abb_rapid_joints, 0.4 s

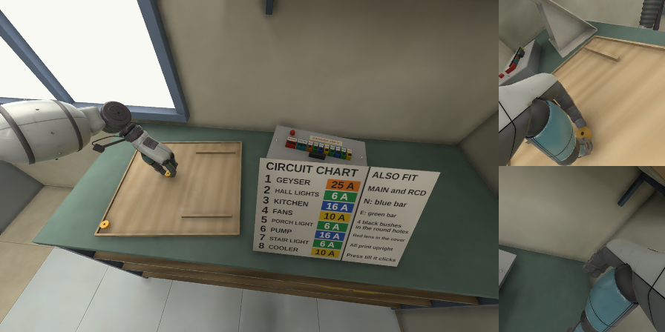R joints 81 112 -42 131 -101 74 -122, 470 -547 409, 0 0 -100, 87 -49 0, 119, tips 21 -14 152, 30 130 154, 6 130 155. L joints 100 65 -99 93 124 -62 -89, 619 342 27, 0 -1 -100, 20 98 -1, 7, tips 21 -38 153, 24 -77 154, 9 -54 81. Torso joints 470. Base. Head 3 52. Camera 197 4 623, 62 3 -79, 5 -100 0
T_ROB_R: MoveAbsJ [80.9,112.0,-41.6,131.1,-100.5,73.7,-122.1], vmax, fine, tool0;
T_ROB_R: g_MoveTo 119.0;
T_ROB_R: Set_thumb [21.3,-13.6,151.9];
T_ROB_R: Set_index [29.9,129.6,153.6];
T_ROB_R: Set_middle [5.8,130.3,154.5];
T_ROB_L: MoveAbsJ [100.2,64.8,-99.1,93.0,123.5,-61.9,-89.1], vmax, fine, tool0;
T_ROB_L: g_MoveTo 6.9;
T_ROB_L: Set_thumb [21.4,-38.2,152.9];
T_ROB_L: Set_index [23.6,-76.9,154.3];
T_ROB_L: Set_middle [8.8,-54.0,81.2];
Set_torso [469.8];
Set_base [0.0,0.0,0.0];
Set_head [2.9,51.7];

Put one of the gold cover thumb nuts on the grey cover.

T_ROB_R: MoveAbsJ [81.0,112.0,-41.6,131.1,-100.5,73.6,-122.1], vmax, fine, tool0;
T_ROB_R: Set_thumb [21.2,-13.5,151.9];
T_ROB_R: Set_index [30.0,129.5,153.6];
T_ROB_L: MoveAbsJ [100.8,65.2,-98.7,93.9,123.3,-62.0,-87.5], vmax, fine, tool0;
T_ROB_L: g_MoveTo 0.0;
T_ROB_L: Set_thumb [23.4,-53.9,148.7];
T_ROB_L: Set_index [25.4,-63.0,149.8];
T_ROB_L: Set_middle [8.8,-55.1,79.5];
Set_base [0.0,0.1,0.0];
